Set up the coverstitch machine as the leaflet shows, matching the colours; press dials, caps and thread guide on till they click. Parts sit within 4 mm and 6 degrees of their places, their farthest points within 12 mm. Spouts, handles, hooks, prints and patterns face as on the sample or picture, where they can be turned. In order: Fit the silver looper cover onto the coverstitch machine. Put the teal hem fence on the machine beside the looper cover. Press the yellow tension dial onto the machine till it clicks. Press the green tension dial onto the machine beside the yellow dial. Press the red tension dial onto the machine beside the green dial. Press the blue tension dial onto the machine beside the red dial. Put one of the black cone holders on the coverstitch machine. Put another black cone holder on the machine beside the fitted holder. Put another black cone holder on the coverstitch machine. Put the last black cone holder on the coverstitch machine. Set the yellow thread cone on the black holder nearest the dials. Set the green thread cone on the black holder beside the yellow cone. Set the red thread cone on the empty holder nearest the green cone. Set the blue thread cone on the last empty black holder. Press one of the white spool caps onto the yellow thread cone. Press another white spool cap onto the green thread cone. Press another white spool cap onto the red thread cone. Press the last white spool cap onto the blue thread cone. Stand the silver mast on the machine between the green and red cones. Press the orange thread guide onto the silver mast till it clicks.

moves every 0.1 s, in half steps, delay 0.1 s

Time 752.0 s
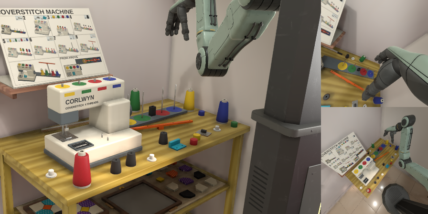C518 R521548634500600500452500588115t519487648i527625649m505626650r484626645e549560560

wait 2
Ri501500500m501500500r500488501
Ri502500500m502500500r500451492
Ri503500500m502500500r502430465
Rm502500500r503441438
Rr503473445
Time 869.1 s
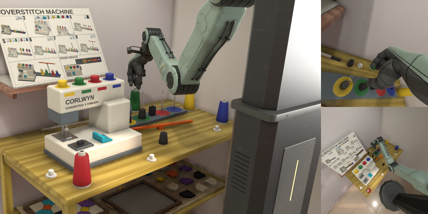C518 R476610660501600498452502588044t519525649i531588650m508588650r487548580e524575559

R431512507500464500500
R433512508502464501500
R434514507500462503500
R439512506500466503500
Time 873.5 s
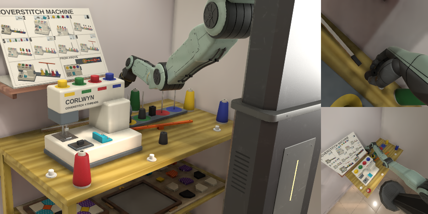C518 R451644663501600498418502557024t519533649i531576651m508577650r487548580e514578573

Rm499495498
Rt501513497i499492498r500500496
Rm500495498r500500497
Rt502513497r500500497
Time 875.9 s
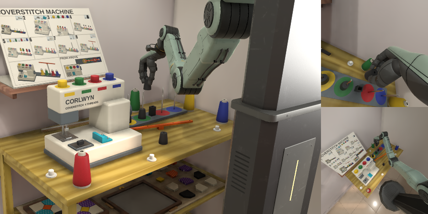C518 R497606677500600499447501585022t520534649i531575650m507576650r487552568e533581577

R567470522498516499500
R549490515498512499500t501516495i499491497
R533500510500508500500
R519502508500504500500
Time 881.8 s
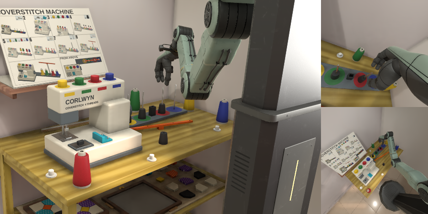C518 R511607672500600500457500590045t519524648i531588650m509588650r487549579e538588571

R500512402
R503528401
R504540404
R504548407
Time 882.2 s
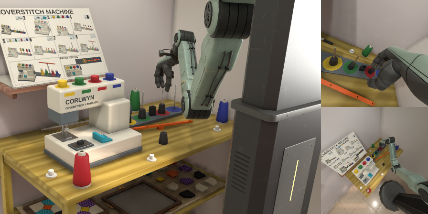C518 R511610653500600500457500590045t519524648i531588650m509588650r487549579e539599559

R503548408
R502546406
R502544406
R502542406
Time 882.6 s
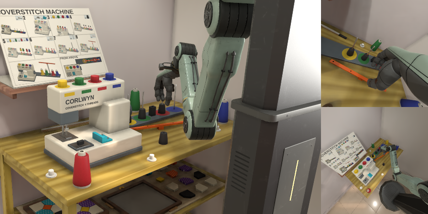C518 R512620633500600500457500590045t519524648i531588650m509588650r487549579e541610540

R504542404496500499500
R504544404
R502542416
R502534428
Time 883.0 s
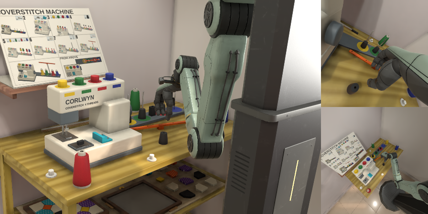C518 R513629612500600499457501590045t519524648i531588650m509588650r487549579e544617519

R502526446
R499520462
R500514474
R501506486
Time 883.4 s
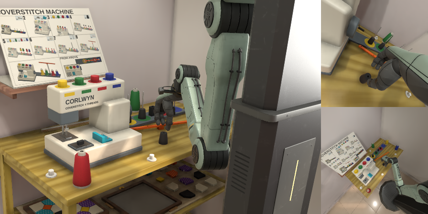C518 R513635600501600499457501590045t519524648i531588650m509588650r487549579e547619503

R501504493
R500502497
hold
hold
R501510498
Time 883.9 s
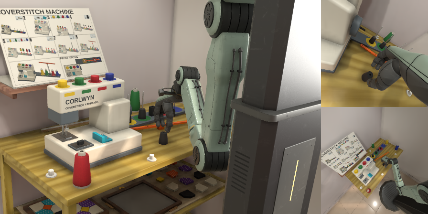C518 R513635599501600498457502590045t519524648i531588650m509588650r487549579e547619502

R501520498
R501526498
R498528499
R498526499
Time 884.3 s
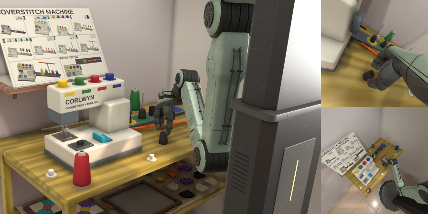C518 R513640599500600498457502590045t519524648i531588650m509588650r487549579e548619499

R500520500t500502500i500498500m500498500
R500512500t500505500i500495500m500495500
R500506500m500495500
Rt500504500i500495500m500495500
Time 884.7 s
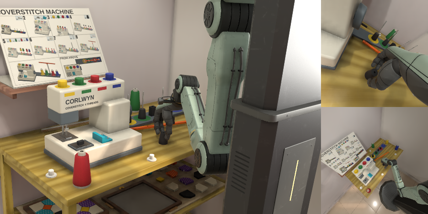C518 R513644599500600498457502590039t519527648i531585650m508585650r487549579e548619498

Rt500503500i500495500m500495500
Rt500503500i500495500m500495500
Rt500503500i500495500m500495500
Rt500504500i500495500m500495500
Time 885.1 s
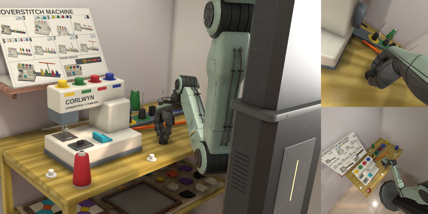C518 R513644599500600498457502590030t519531648i531580650m508580650r487549579e548619498

Rt500504500i500495500m500495500
Rt500499500i500495500m500499500
Rt500503499i500499499m500498499
Rt501510498i499497499m499496498r500500498
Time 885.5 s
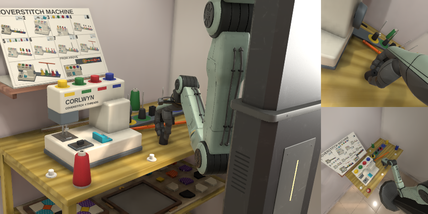C518 R513644599500600498457502590025t519532649i531575650m509576650r487549579e548619498

Rt501516496i499496498m499494497r500500496
Rt501514497i499494499
Rt501513497i499493498m500493498r500500497
Rt501513497r500500497
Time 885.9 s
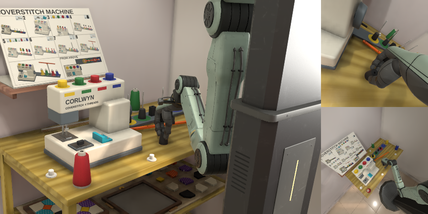C518 R513644599500600498457502590022t520534648i531575650m508576650r487549576e548619498

Rr500500497
Rt501514497m500492497r500500497
R500492500r500501497
R500482500t501515496i499493498r500501497
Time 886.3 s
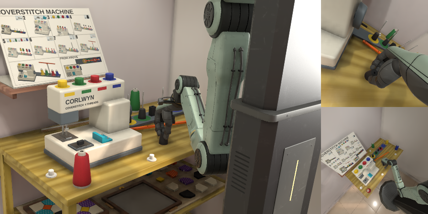C518 R513644599500600498457502590022t520534648i531574650m508575650r487549572e548619498

R500476503r500501497
R501472511
R507464541500504500500r500501498
R509460570500508500500
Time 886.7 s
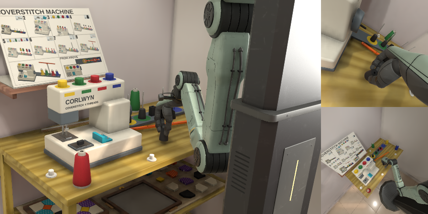C518 R513639600500600499457502590022t520534649i531574650m508575650r487550569e548619501

R511460590500510500500
R512460598500510500500
R514458599500510500500
R512458598500510500500
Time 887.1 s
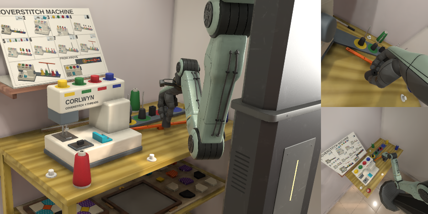C518 R516630619500600498464502593022t520534649i531574650m508575650r487551567e544617521

R514458597500510500500
R514456599501510498500
R514456599503510500500
R512458598503510500500
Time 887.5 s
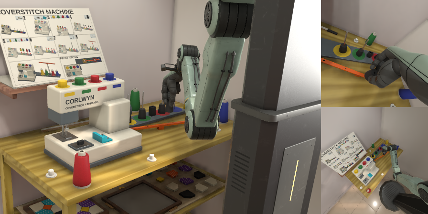C518 R519621641500600497471503596022t520534648i531574650m508575650r487551567e542609543

R512460598503510500500
R512460598503510500500
R514460599503510500500
R514458599503512500500
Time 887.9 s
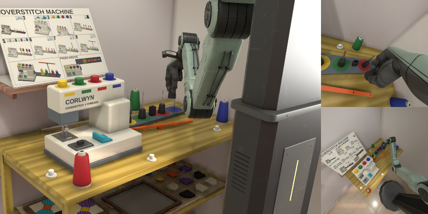C518 R522612663500600497478503598022t520534648i531574650m508575650r487551567e541596562

R512458598503512500500
R512462595503510500500
R512476583503508500500
R510490566503506500500
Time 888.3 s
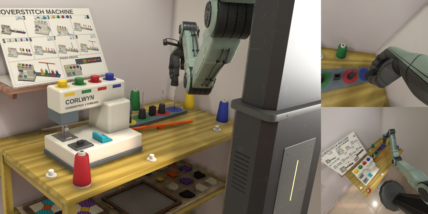C518 R525603685500600497486503599022t520534648i531574650m508575650r487551567e541579579

R506500545503506500500
R504504528
R502506514
R501504508
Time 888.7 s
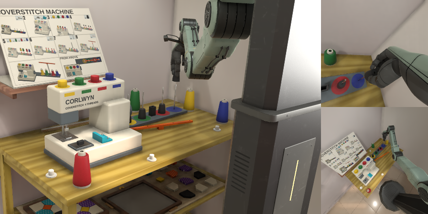C518 R527601696500600497490503599022t520534648i531574650m508575650r487551567e541569586

hold
R500500503502502501500
hold
Rt500515496r499501500
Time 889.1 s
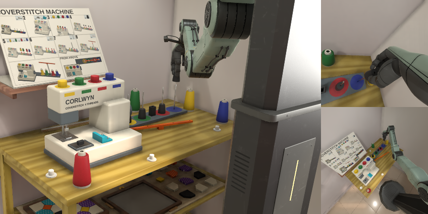C518 R527602697499600498491502600022t520534648i531574650m508575650r487551567e541568586

hold
hold
R498508499501500498500
R498514499
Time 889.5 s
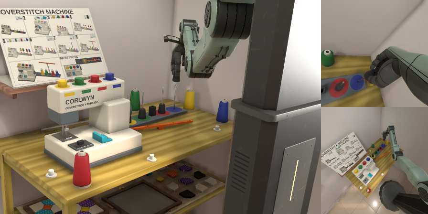C518 R527602697499600498491502600022t519534648i531574650m508575650r486552567e541568586

R500518500
R499518502
R500518500
R498518499
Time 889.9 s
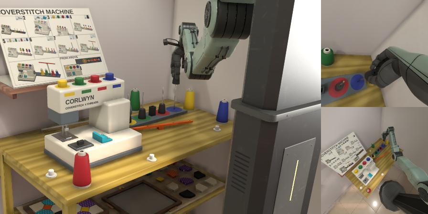C518 R527606697500600498491502600022t519534648i531574650m508575650r486552567e541569586

R500526500
R500536500
R500548500
R500560500
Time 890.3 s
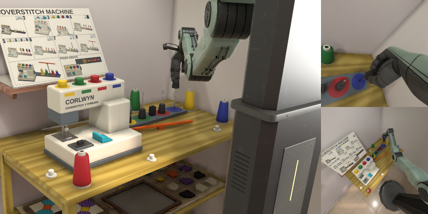C518 R527612697500600498491502600022t519534648i531574650m508576650r486552567e541571585

R498572499
R498576499
R500572500
R500564500
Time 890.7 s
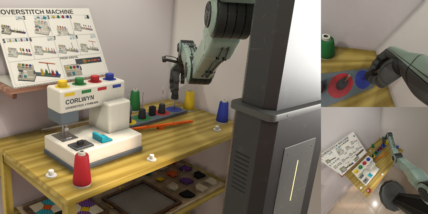C518 R527627697500600498491502600022t519534648i531574650m508576650r486552567e541573583

R500546500
R498530499
R498518499
R500510500
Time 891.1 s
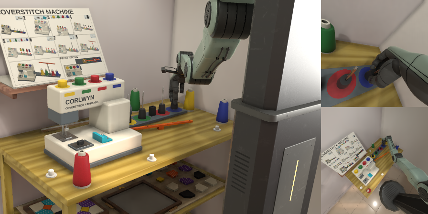C518 R527638697500600498491502600022t519534648i531574650m508576650r486552567e541573583

hold
hold
Rt501511497i499495498m500494497
Rt500504499i500498499m500498499
Rt500499500i500501500m500501500
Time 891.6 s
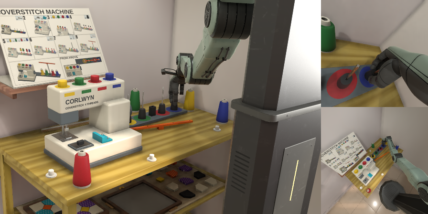C518 R527639697500600498491501600022t519534648i531574650m508576650r486552567e541573583

hold
Ri500501500m500501500
Rt500499500i500501500m500501500
Rt500497500i500503500m500503500
Rt500493500i500509500m500509500r500499503
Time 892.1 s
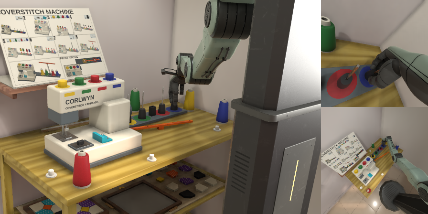C518 R527639697500600498491502600026t519532649i531576650m508578650r486552567e541573583

Rt500493500i500510500m500510500r500499506
Rt500496500i500507500m500506500r501499506
Rt501500500r501499506
Rr500499505
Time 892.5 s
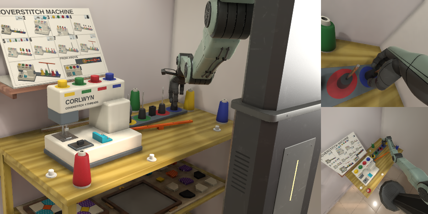C518 R527639697500600498491502600042t519525649i531586650m508587650r486550573e541573583

Rr500498505
Rm500499500
hold
Rr500500501
R500498500
R500488500
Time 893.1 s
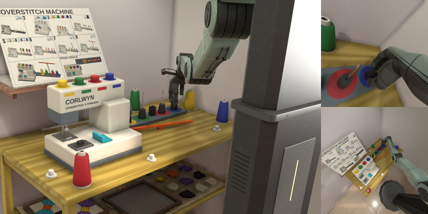C518 R527639697500600498491502600041t520526649i531586650m508586650r487548579e541573583

R500474500
R498454499
R500432497
R501414498
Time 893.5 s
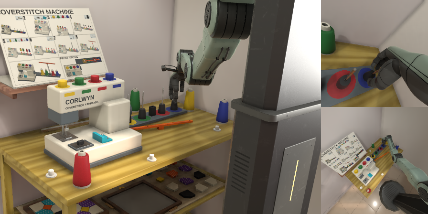C518 R526631697500600499491501600041t520526649i531586650m508586650r487548580e541574582

R502404501
R502414501500500500500
R506434505503500500500
R523470513510504500500
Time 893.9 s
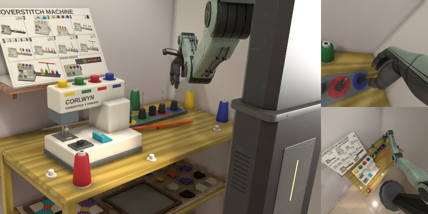C518 R527612697500600500491500600041t520526649i531586650m508586650r487548580e541572584

R540502523519510502500
R554524529526514502500
R559526535530514500500
R554526532528514499500
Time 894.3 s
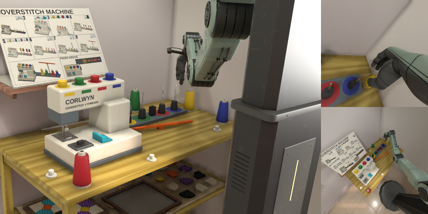C518 R535612703499599513498487599041t520526649i531586650m508586650r487548580e544576581

R543524526524512498500t500498500i500502500m500502500
R529518518518508499500t500495500i500505500m500506500
R521512512514504498500t500491500i500508500m500509500
R514508508508504499500i500507500
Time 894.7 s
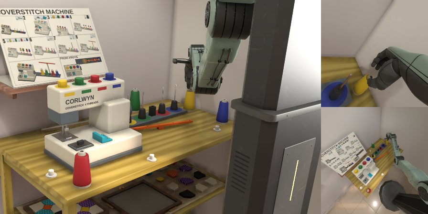C518 R544617709501595530506470595045t520524649i531588650m508588650r487548580e547581578

R508506503
R503502502503502500500
hold
hold
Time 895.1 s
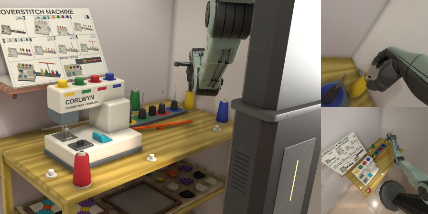C518 R547618711503594534508466594059t520517649i531595650m508595650r487548580e548582577

hold
R501516498
R501530498
R500542500
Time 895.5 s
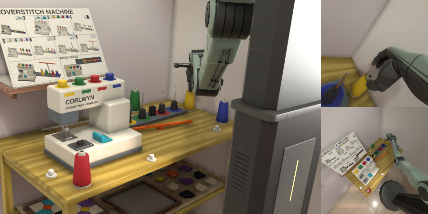C518 R547620711503594534508466594059t520517649i531595650m508595650r487548580e548582577

R502544501
R500540500
R500530500t500503500i500498500m500498500
R500518500t500506500i500495500m500494500
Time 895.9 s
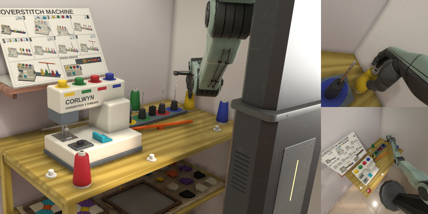C518 R547629711503594534508466594059t520517649i531595650m508595650r487548580e548583577

R500508500t500506500
R500502500i500495500m500494500
Rt500499500i500495500m500494500
Ri500495500m500494500
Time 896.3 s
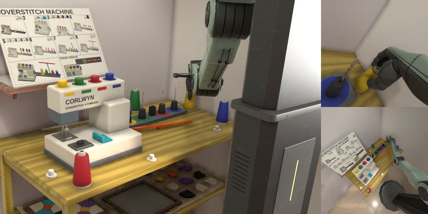C518 R547631711503594534508466594047t520523649i531589650m508588650r487548580e548582577

Ri500495500m500494500
Ri500495500m500498500
Ri500495500m500500499
Ri500495500
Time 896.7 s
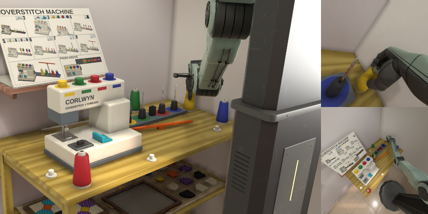C518 R547631711503594534508466594044t520520649i531583650m508583650r487548580e548582577

Rt500505499i500499499m500497499
Rt501512499i499497499m500494499r500500497
Rt501519497i499494498m499491498r500500496
Rt501519497i499492498m499491497
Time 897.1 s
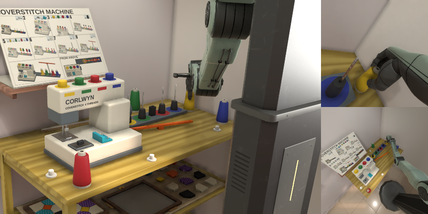C518 R547631711503594534508466594041t520522648i531582650m508583650r487548578e548582577

Rt501518497i499490498m499490497r500500497
Rt501512498i499493499m500492498r500500497
Rr500500497
Rt501513498m500493498r500501497
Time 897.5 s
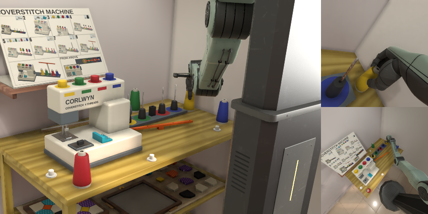C518 R547631711503594534508466594040t520523649i531581650m508582650r487549574e548582577

R500494497r500501497
R500484497
R500470497500498500500r500501497
R498462493
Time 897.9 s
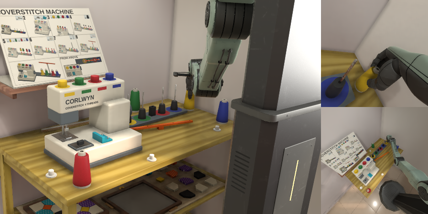C518 R547629710503594534508466594040t520522649i531581650m508582650r487550571e548583576

R493454477500496500500t501515498r500501498
R488448460500492500500t501516497i499493498m500492498r500501498
R483450447498488499500t501518496i499492498m500491497r500501499
R479454436498486499500t501519496
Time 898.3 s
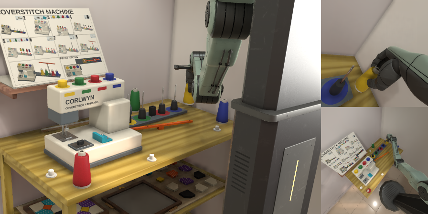C518 R545618704501594534503466594040t520522649i531581650m508581650r486551568e548588572

R472456428500484500500
R463458423500484500500
R454458422497482500500
R444460421497480500500
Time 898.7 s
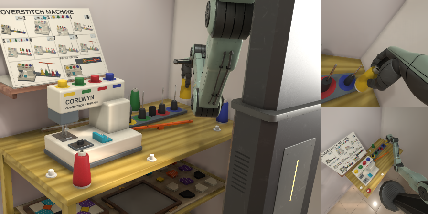C518 R538609688498594535492465594039t520523649i531581650m508581649r486551568e548597562

R438462427499480502500
R433464430499480502500
R432466432497482500500
R430466430497482500500
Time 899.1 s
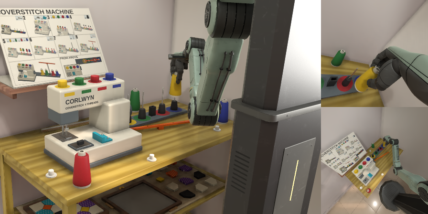C518 R524600672493594534479465591039t520523649i531581650m508581649r486551568e545603554

R430466430497480500500
R427468434497480500500
R424470438499480502500
R419474442499480502500
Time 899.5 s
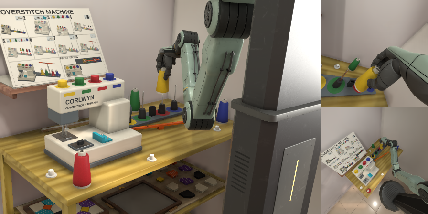C518 R508593657488594532466466588039t520523649i531581650m508581649r486551568e541605550

R411478449499480502500
R405482459499480502500
R407488466500482500500
R421494474500484500500
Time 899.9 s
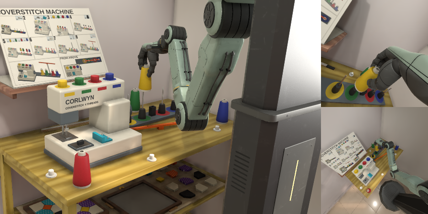C518 R488589646483594530453466582039t520523649i531581650m508581649r486551568e534605548

R436500481499486502500
R454500487499490502500
R469500491
R482502494502496501500
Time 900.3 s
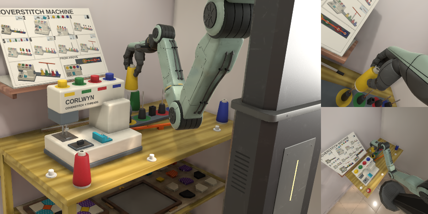C518 R474589642481594528446466577039t520523649i531581650m508581649r486551568e529604548

R490502497
R496500499
R498498499499500502500
hold
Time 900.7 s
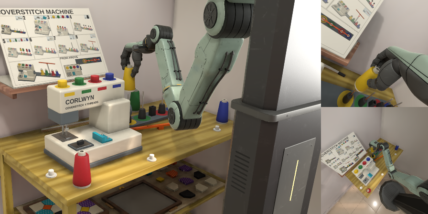C518 R473589641480594528445466576039t520523649i531581650m508581649r486551568e528605547

hold
R499508502498500496500
R496516505496500495500
R496518505
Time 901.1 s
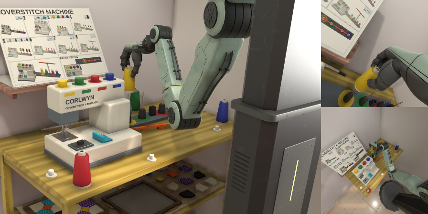C518 R473590641481595527445468577039t520523649i531581650m508581649r486551568e528604547

R498518503498500499500
R500518500
R500518500
R500524500
